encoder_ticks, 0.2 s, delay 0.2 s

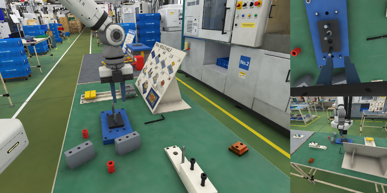R joints -35 28 108 0 43 -72, 477 286 135, 1 0 -100, 96 28 1, 21. Torso joints 512. Base. Camera 598 -315 405, -4 91 -40, 100 2 -4
1655,2363,3281,2047,2541,1230,21,512,0,0,2048

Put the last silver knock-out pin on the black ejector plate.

1783,2399,3213,2047,2574,1102,24,512,0,0,2048
